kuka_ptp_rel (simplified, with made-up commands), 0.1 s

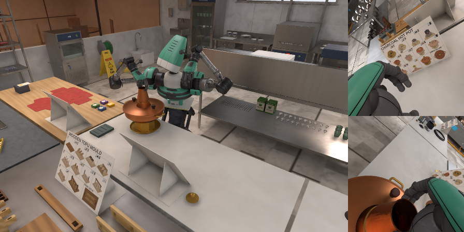R joints 88 59 -33 122 115 -96 0, 346 -151 338, -1 0 -100, 35 94 -1, 54, tips 15 11 124, 24 79 126, 7 80 125, -10 42 56, -22 42 51. L joints 116 51 -47 104 88 -115 41, 424 212 452, 0 -1 -100, -99 17 0, 42, tips 15 -18 124, 24 -75 125, 6 -76 125, -10 -40 66, -21 -40 59. Torso joints 215. Base. Camera 1790 575 981, -83 -28 -48, -31 95 0

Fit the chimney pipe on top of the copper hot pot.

R: PTP_REL {A1 -0.26, A2 0.13, A3 -0.03, A4 0.21, A5 -0.11, A6 0.22, A7 -0.07}
R: GRIP(38.8)
L: GRIP(41.9)
